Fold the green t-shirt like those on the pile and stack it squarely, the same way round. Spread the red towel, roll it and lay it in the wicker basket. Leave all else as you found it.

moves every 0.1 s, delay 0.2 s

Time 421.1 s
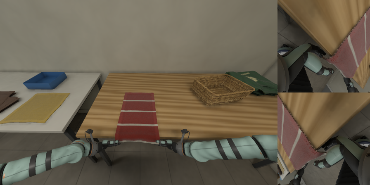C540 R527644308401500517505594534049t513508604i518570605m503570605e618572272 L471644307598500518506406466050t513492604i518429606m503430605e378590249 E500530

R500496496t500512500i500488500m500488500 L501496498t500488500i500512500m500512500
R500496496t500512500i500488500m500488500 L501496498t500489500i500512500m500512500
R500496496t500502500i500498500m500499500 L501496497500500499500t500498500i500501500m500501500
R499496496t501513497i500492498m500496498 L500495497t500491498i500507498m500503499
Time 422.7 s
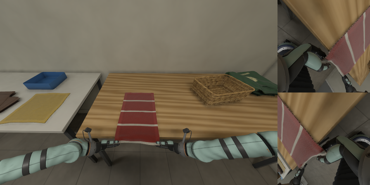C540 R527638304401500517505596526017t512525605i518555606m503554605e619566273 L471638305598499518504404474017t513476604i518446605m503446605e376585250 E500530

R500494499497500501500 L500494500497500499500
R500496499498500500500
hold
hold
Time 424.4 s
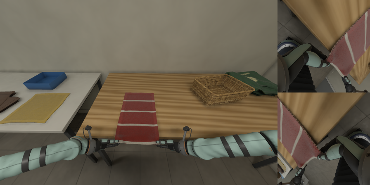C540 R527637304401500517504598521001t512530606i518545606m503543607e619565272 L471637305598499517503402479002t512471606i518458605m503456607e376583251 E500530

Ri496472485 Lt506457477i496526485m502513491
Lt506459477
Rm502488493 Lm503510494
Lt507467479
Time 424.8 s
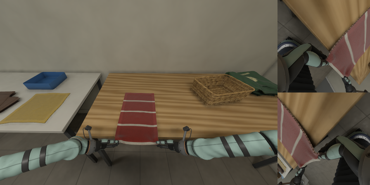C540 R527637304401500517504598521000t511531606i518542606m502541605e619565272 L471637305598499517503402479000t510462604i518458605m503462603e376583251 E500530

Rt508542477
Rm501487493 Lt507466479
hold
hold
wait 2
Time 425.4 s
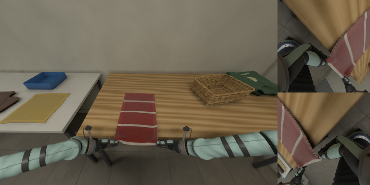C540 R527637304401500517504598521000t510533606i518539605m503542605e619565272 L471637305598499517503402479000t510462604i519459605m503462603e376583251 E500530

R500497501501499500500 L500497498501501501500
R500494502503498500500 L500494498502501501500
R501489502506498499500 L501489499505502501500
R500484502509498499500 L501484500509502502500
R500480502511497499500 L500480501511503502500
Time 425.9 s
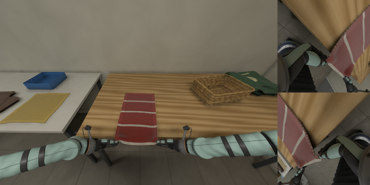C540 R527635305401500515504597524000t510533606i518539605m503542605e620565272 L471635305599500516504403477000t510462604i519459605m503462603e375583251 E500530

R500478501512496498500 L500478502512504501500
R500477501513496498500 L500477502514504501500t507466480
R499477502514496499500 L500477502514503501500
R500477502514496500500 L501476502513503501500
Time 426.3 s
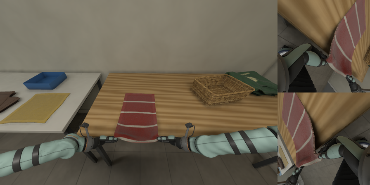C540 R527627306401500511505591541000t510533606i518539604m503542605e620558272 L471627306599500511505409460000t510461604i519459605m503462603e374579250 E500530

R500477502513497500500 L501477502514504501500
R500477502514497499500 L500478502514504500500
R500478502515497499500 L500479502515503500500
R500482502516498500500 L500482502516502501500
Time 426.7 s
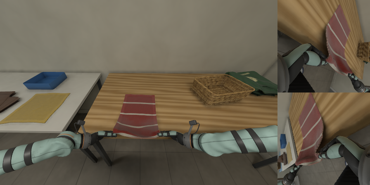C540 R527617307400500505503581559000t510533606i518539604m503542605e622553270 L471617307600501506504419441000t510461604i519459605m503461604e372576248 E500530

R500484502517499500500 L500484502517501500500m502509495
R499485503518499500500 L501485502518500500500
R499486503518499500500 L501486502518500500500
R500486502517500500500 L500486503518501500500
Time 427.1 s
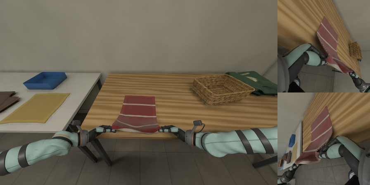C540 R527610309400500502502563577000t511534606i518539604m503542605e623551268 L471610308600501503503436423000t510460604i519459605m503461604e372577245 E500530

R500485502518500500500 L500485503518501500500
R500486502518499500500e500503500 L500485502518500500500
R500486503518499500500e500502501 L500486502518500500500
R500485503518499500500 L500486503517501500500
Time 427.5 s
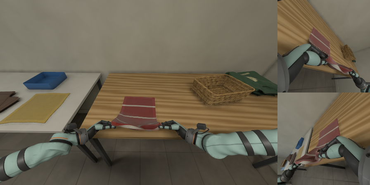C540 R527604310400500501501540592000t511534606i518538604m503542605e624552267 L471604310600501502502460409000t510460604i519459605m503461604e372584241 E500530

R500485502518499500500 L500486503518501500500
R501485503518500501500 L500485502518501499500
R501486503518500501500 L500486502518501499500
R500490503518499500500 L500490503518500500500
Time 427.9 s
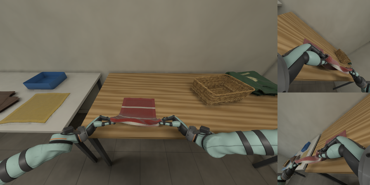C540 R527598312400501500500514599000t511534606i518538604m503542605e624553266 L471598312600500501501486401000t510459604i519460605m503461604e374588238 E500530

R500493503518499500500 L500493503518500500500
R500495503517500501500 L500495504518500500500
R500496503517500501500 L501495504518500499500
R500496503518500500500 L500495503518500500500
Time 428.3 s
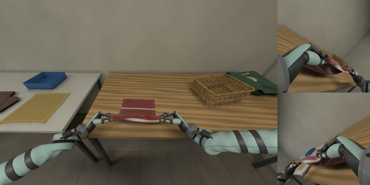C540 R527594314400500499499486599000t511534606i518539604m503542606e624556267 L471594313600500501501513401000t510459604i519460605m503461604e376592238 E500530

R500495503518500500500e494509507 L500495503518500500500
R500496503518501500500 L500496503518500500500
R500496504518500500500 L500496503518500500500
R500495504518500501500 L500496503517500500500
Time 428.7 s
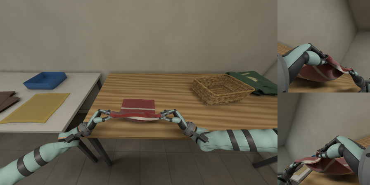C540 R527593315400500499499460592000t511534606i518539604m503542606e623561269 L471593315600500501501540408000t510459604i519460605m503461604e379597240 E500530

R500495503518500501500 L500495503517500500500
R500495503518500500500 L500495503518500499500
R500496503517500500500 L500495503518500500500e512511509
R500496503517500500500 L500495504518500500500
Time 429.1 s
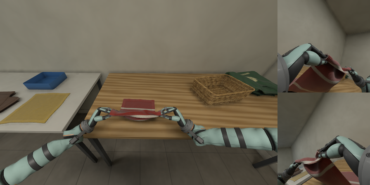C540 R527592317400500499500436577000t512534606i518539604m503542606e621565270 L471592317600500501500563422000t510459604i519460605m503461604e382601243 E500530

R500495503518500500500 L500496504518500500500
R500495503518500500500 L500496503518500500500
R500495503518500501500 L500495503517500500500
R500496503516500501500 L500495503516500500500
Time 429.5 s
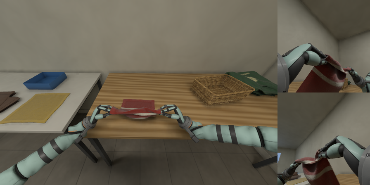C540 R527590319400500500499418557000t512535606i518539604m503542606e619569272 L471590319600500501500582442000t510459604i519460605m503461604e387605246 E500530

R500496503513500500500e493503507 L500496502514500500500
R500496501510500500500 L500497501510500500500
R499497500506500500500 L500497500506500500500
hold
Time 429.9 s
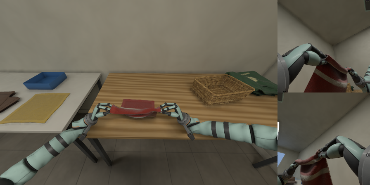C540 R527589321400500499500407538000t512535606i518539605m503542606e616572274 L471589321600500500500593462000t510459604i519460605m503461604e391607251 E500530

R500498499501500500500
hold
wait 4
L500498499501500500500
hold
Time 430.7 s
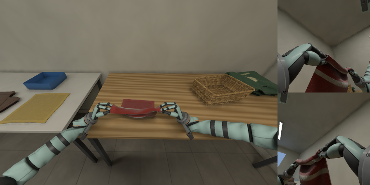C540 R527589321400500499500406534000t512535606i518539605m503542606e615572275 L471589321600500500500594465000t510459604i519460605m503461604e392607252 E500530

hold
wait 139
R501498499501501499500 L499498500501500500500
R501498499504501499500 L499498500504500500500
R501498499506500500500 L499499499507500500500
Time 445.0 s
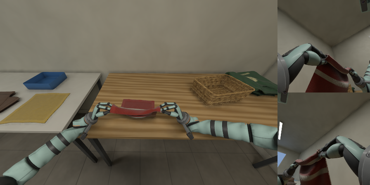C540 R527589321400500499500406534000t511535605i518540605m503542606e615572275 L471589321600500500500594466000t510459604i519460605m503461604e392607252 E500530

R502499500507500500500 L498499500508500500500
R502499500508500500500 L498498500508500500500
R502498499509500500500 L498499500509500501500
R501498500509500500500 L498498500510500501500
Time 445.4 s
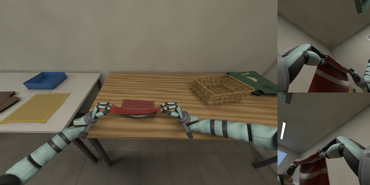C540 R528589322400501500499404527000t511535605i518540605m503542606e615573275 L470589321600499500501596474000t510459604i519460605m503461604e393607254 E500530

R501499500510500500500 L499498500511500500500
R501499500512500500500 L499499500512500500500
R501498500513500500500 L499498500512500500500
R500498500512500500500 L500498500512500500500
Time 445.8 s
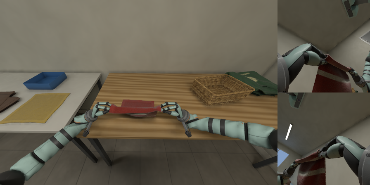C540 R528589322400500500500401513000t512535605i518540605m503542606e614575276 L470589322600500500500599488000t510459604i519460605m503461604e395607257 E500530

R500498500512500500500 L500499500513500500500
R501499500512500500500 L499498500512500500500
R501499500510500500500 L499498499510500500500
R500498499507500500500 L500498499507500500500
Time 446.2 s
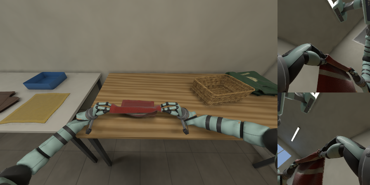C540 R528589322400500500500400494000t512535605i518540605m503542606e612577277 L470589322600500500500600507000t510459604i519460605m503461604e397607260 E500530

R500498499504500500500 L500498499504500500500
R501498499
hold
hold
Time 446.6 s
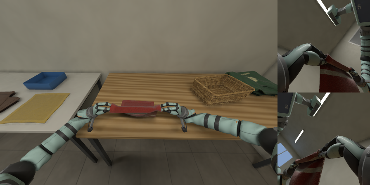C540 R528589323400500500500401483000t512535605i518540605m503542606e610578278 L470589323600500500500598518000t510459604i519460605m503461604e399606262 E500530

L499499499
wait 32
R500498499501500500500 L499498498
R500498499503499500500 L498498498502501500500
R500496499507499500500 L499497499507501500500
R501495500512500500500 L499495501512500500500
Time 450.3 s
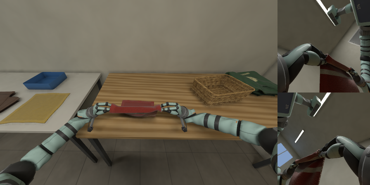C540 R528589323400500500500402482000t512535605i518540605m503542606e610578278 L469589323600500500500598518000t510459604i519460605m503461604e399606262 E500530

R501494501515501500500e494498507 L499493501515500500500
R500493501517500500500 L500493501517500500500
R500492501518500500500 L500492500518500500500
R501493501518500500500 L499492500518500500500
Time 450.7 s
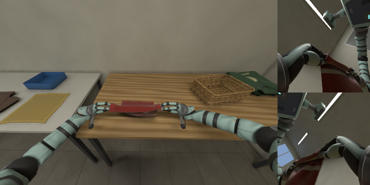C540 R528587323400500500500406467000t512535605i518540605m503542606e608577280 L469588323600500500500594533000t510459604i519460605m503461604e400604266 E500530

R501493500517500500500 L499493501518500500500
R500493500517500500500 L500493501518500500500
R500492501518500500500 L500492500517500500500
R501492501518500500500 L499492500517500500500
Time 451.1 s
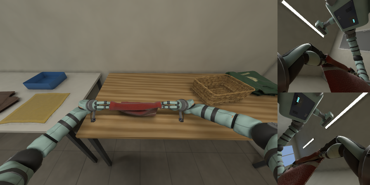C540 R528585324400500500500418443000t512535605i518540605m503542606e606576282 L469585324600500500500582557000t510459604i519460605m503461604e402601271 E500530

R501494500518500500500 L499494501518500500500
R500496500518500500500 L500496501518500500500
R500497500518500500500 L500497500518500500500
R501498500517500500500 L499497499518500500500
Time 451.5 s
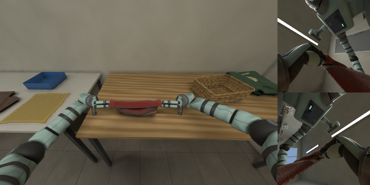C540 R528583325400500500500436423000t512535605i518540605m503542606e605574284 L469583325600500500500564577000t510459604i519460605m503461604e403596276 E500530

R501497500517500500500 L499497499518500501500
R500497500518500500500e497491505 L499498500518500501500
R500498500518500500500 L499498500517500500500
R501498500518500500500 L500498500517500500500
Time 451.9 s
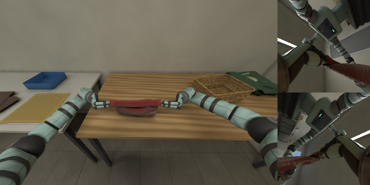C540 R528582325400500499501459409000t512535605i518540605m503542606e603573285 L469582325600500500500541591000t510459604i519460605m503461604e403592279 E500530

R501497500518501500500 L500497500518500500500
R501498500518501499500 L499497499518500500500
R501498500517500499500 L499497499518500501500
R500497500517500500500 L500498500518500501500
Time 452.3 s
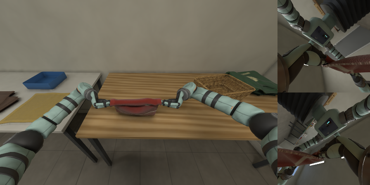C540 R528582326400500500500486401000t512535605i518540605m503542606e604569286 L469582326600500500500515599000t510459604i519460605m503461604e403588281 E500530

R500497500518500500500 L500498500518500500500
R501498500518500500500 L499497500517500500500
R501498499516500500500 L499498500516500500500
R500498499513500500500 L500498500514500500500
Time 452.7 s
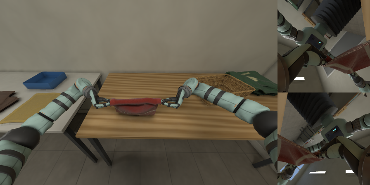C540 R528581327400500500500512401000t512535605i518540605m503542606e605566286 L469581326600500500500488599000t510459604i519460605m503461604e401584282 E500530

R500498499509500500500 L500498499510500500500
R501498499506500500500 L499498499506500500500
R501498499
hold
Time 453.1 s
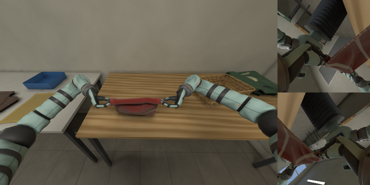C540 R528581327400500499501532405000t512535605i518540605m503542606e606564285 L469581327600500500500468595000t510459604i519460605m503461604e399581282 E500530

hold
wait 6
R500498497 L500498496 B501500500
R500498495 L500498494 B503500500
R501498493 L499499493 B506500500
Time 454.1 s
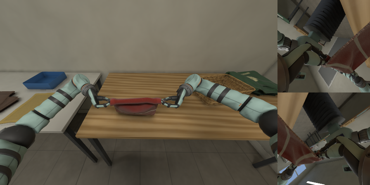C540 R528581327400500499501534406000t512535605i518540605m503542606e606564285 L469581327600500500500466594000t510459604i519460605m503461604e399581282 E500530

R501499491 L499500492 B508500500
R500500490 L500499490 B510500500
R501499488 L500498487 B511500500
R501498486 L499498485 B512500500
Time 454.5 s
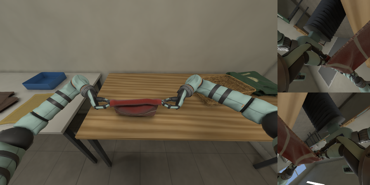C540 R528581325400500499501534406000t512535605i518540605m503542606e608564284 L469581325600500500500466594000t510459604i519460605m503461604e398582281 E500530

R500498484 L499498484 B514500500
R500498483 L499499483500500500500 B515500500
R501499484 L500499484e496509491 B515500499
R501499483 L500498484 B515500499
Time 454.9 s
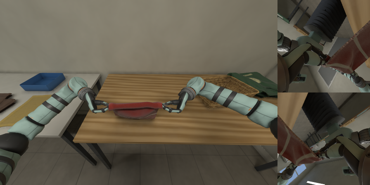C540 R528581319400500500501534406000t512535605i518540605m503542606e612564281 L469581319600500500500466594000t510459604i519460605m503461604e395585277 E500530

R501499482e508496492 L500498483 B515500500
R501498483 L499499483 B515500500
R500498484 L499499484 B514500500
R500499486 L499498485 B513500500
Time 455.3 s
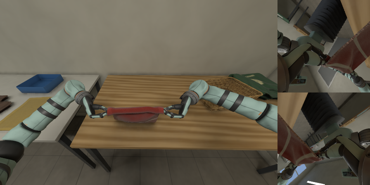C540 R528581312400500500500534406000t512535605i518540605m503542606e616563276 L469581312600501500500466594000t510459604i519460605m503461604e392588272 E500530

R501499486 L499498486 B512500500
R501498488 L500498488 B510500500
R500498490 L500499491 B508500500
R500498491 L499498492 B506500500
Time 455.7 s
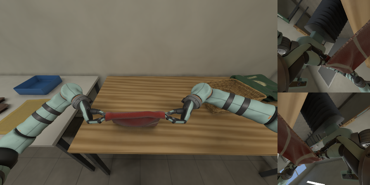C540 R529581306400500499501534406000t512535605i518540605m503542606e619562273 L469581306600500500500466594000t510459604i519460605m503461604e390590268 E500530

R501499494 L499498494 B504500500
hold
hold
hold
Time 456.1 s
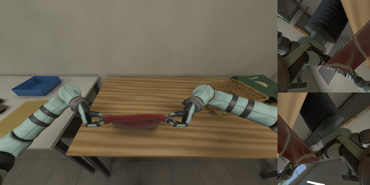C540 R529581303400500499501534406000t512535605i518540605m503542606e620562271 L469581303600500500500466594000t510459604i519460605m503461604e389591266 E500530

hold
R500499499 L500499499
hold
R500498499501500500500 L499498499501500500500
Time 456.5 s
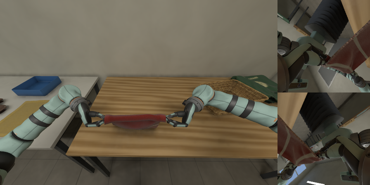C540 R528581304400500499501534406000t512535605i518540605m503542606e620562272 L470581303600500500500466594000t510459604i519460605m503461604e389591266 E500530

R500497500503500500500 L499498499503499500500
R500495500507500500500 L499496499507499500500
R500493499511500500500 L499493499511500500500
R500490499514500500500 L500490499515500500500
R501489500517500500500 L500488499517500500500
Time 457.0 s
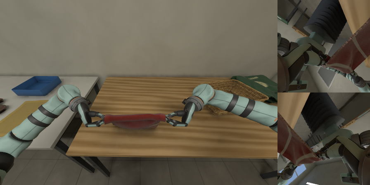C540 R528580304400500499501539408000t512535605i518540605m503542606e620561271 L469581304600500501499462592000t510459604i519460605m503461604e388590266 E500530

R501488500518500501500 L499488500518500500500
R500488499518500501500 L499488500518500500500
R500489500518500500500 L499489500518501500500
R500489500518500500500 L500489500518500500500
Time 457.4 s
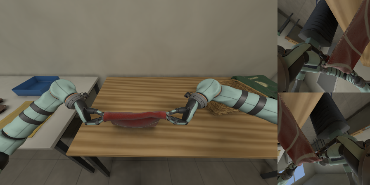C540 R528576304400500499501560420000t512535605i518540605m503542606e622558270 L469576304600500501499440580000t510459604i519460605m503461604e386586266 E500530

R501489499518500500500 L500489499518500500500
R501488499518500500500 L499488499519500500500
R500488500518500500500 L499488500518500500500
R500488500519500500500 L500489500518500500500
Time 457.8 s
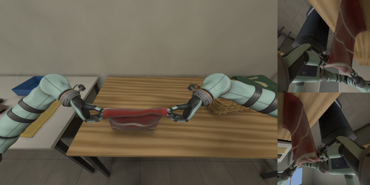C540 R528572304400500499501579439000t512535605i518540605m503542606e624553267 L469572304600500501500421561000t510459604i519460605m503461604e384583266 E500530

R501489500518500500500 L499490500518500500500
R501491500518500501500 L499490500518500500500
R500492501518500501500 L500491501518500500500e498500498
R500493502518500500500e503492493 L500493502518500500500
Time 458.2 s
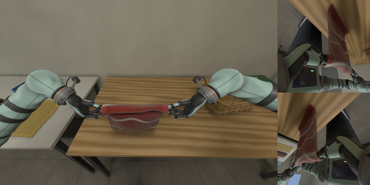C540 R528568305400501499501593463000t512536605i518540605m503542606e626550263 L469568305600500501500407537000t510459604i519460605m503461604e382580265 E500530

R501493502518500500500 L499493502518500500500
R501492501518500500500 L499493501518500500500
R500493502518500500500 L499493502518500500500
R500493502518500500500 L499492502518500500500
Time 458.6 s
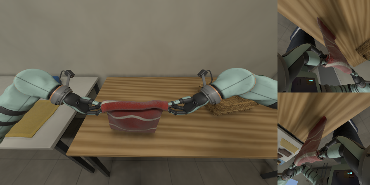C540 R528565306400500499500600490000t512536605i518540605m503542606e627547260 L469565306600500500500400510000t510459604i519459605m503461604e381579264 E500530

R501493502518500500500 L500493502519500500500
R501492502518500501500 L500493502518500500500
R500493501517500501500 L499493501517500500500
R500494501515500500500 L499494501515500500500
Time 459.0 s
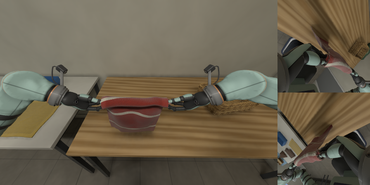C540 R528562308400501499501598518000t512536605i518540605m503542606e629545256 L469562308600500500500402481000t510459604i519459605m503461604e379579261 E500530

R501495501511501500500 L499495501511500500500
R501496500507501500500 L500496500507500499500e501506499
R500497499504500500500 L500498499504500499500e502506500
hold
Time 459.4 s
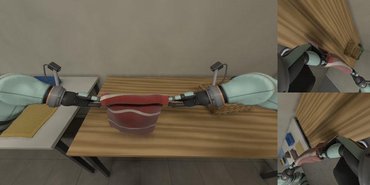C540 R528560309400500500500592539000t512536605i518540605m503542606e630544254 L469560309600500500500408461000t510459604i519459605m503461604e378580260 E500530

hold
R501499499
hold
hold
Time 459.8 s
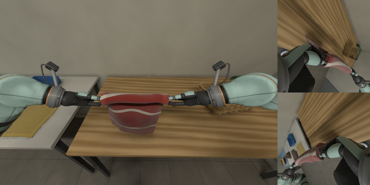C540 R528560309400500500500591542000t512536605i518540605m503542606e630544253 L469560309600500500500409457000t510459604i519459605m503461604e379581259 E500530

hold
hold
hold
Rm502486491
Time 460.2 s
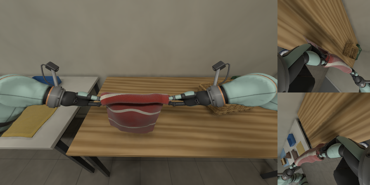C540 R528560309400500500500591542000t512537605i518541605m503542606e630544253 L469560309600499500500409458000t510459604i519459605m503461604e379581259 E500530

L499498499
hold
hold
hold
